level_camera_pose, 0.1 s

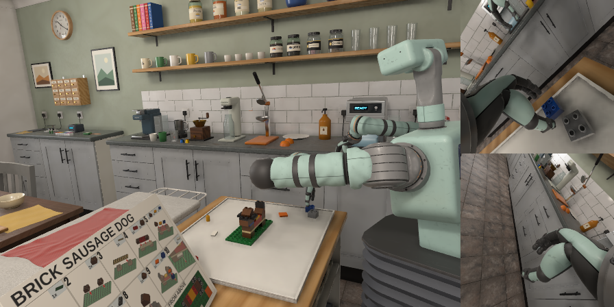R 489 389 1444, -2 100 2, -29 -2 96, 40, tips 13 13 104, 20 66 105, 5 66 105. L 286 484 1218, 0 100 0, -41 0 -91, 52, tips 13 -5 105, 20 -70 106, 5 -71 105. Base. Camera 1385, -1 22 98, 100 6 0
R622597611498600502471498596040t500500500i500500500m500500500 L571621554500600500459500409052t500500500i500500500m500500500 B500500500

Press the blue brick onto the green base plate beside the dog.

R622597611498600502471498596041 L571624554500600500459500409044t500493500i500505500m500505500
